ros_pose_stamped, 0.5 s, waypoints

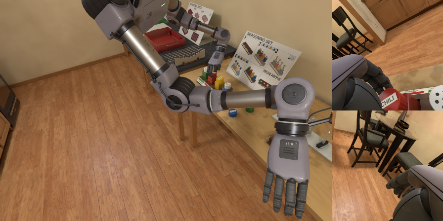R 576 -419 323, 13 -4 -99, -2 -100 3, 96, tips 15 -12 123, 26 105 124, 5 106 125, -16 106 122, -40 102 103. L 213 417 107, 2 0 -100, 30 95 0, 37, tips 16 -20 124, 23 -72 125, 5 -71 125, -12 -43 56, -28 -40 50. Base. Camera 447 -735 809, -36 67 -64, 92 37 -13
right_pose: {position: {x: 0.5759, y: -0.4194, z: 0.3231}, orientation: {x: 0.998, y: -0.011, z: 0.066, w: 0.018}}
right_gripper: {position: 0.0960}
right_thumb: {thumb_x: 0.0150, thumb_y: -0.0120, thumb_z: 0.1231}
right_index: {index_x: 0.0259, index_y: 0.1054, index_z: 0.1244}
right_middle: {middle_x: 0.0050, middle_y: 0.1063, middle_z: 0.1253}
right_ring: {ring_x: -0.0161, ring_y: 0.1062, ring_z: 0.1217}
right_little: {little_x: -0.0397, little_y: 0.1020, little_z: 0.1032}
left_pose: {position: {x: 0.2131, y: 0.4166, z: 0.1071}, orientation: {x: 0.153, y: 0.988, z: 0.000, w: 0.011}}
left_gripper: {position: 0.0370}
left_thumb: {thumb_x: 0.0159, thumb_y: -0.0198, thumb_z: 0.1242}
left_index: {index_x: 0.0228, index_y: -0.0723, index_z: 0.1252}
left_middle: {middle_x: 0.0050, middle_y: -0.0715, middle_z: 0.1253}
left_ring: {ring_x: -0.0118, ring_y: -0.0433, ring_z: 0.0556}
left_little: {little_x: -0.0277, little_y: -0.0400, little_z: 0.0503}
base: {forward: 0.0000, left: 0.0000, turn_left: 0.000}

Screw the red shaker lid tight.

right_pose: {position: {x: 0.5760, y: -0.4201, z: 0.3235}, orientation: {x: 0.998, y: -0.011, z: 0.066, w: 0.017}}
left_pose: {position: {x: 0.2131, y: 0.4161, z: 0.1070}, orientation: {x: 0.498, y: 0.867, z: 0.000, w: 0.004}}
left_gripper: {position: 0.0221}
left_thumb: {thumb_x: 0.0181, thumb_y: -0.0486, thumb_z: 0.1160}
left_index: {index_x: 0.0218, index_y: -0.0589, index_z: 0.1221}
left_middle: {middle_x: 0.0050, middle_y: -0.0574, middle_z: 0.1210}
left_ring: {ring_x: -0.0117, ring_y: -0.0433, ring_z: 0.0555}
left_little: {little_x: -0.0274, little_y: -0.0396, little_z: 0.0507}
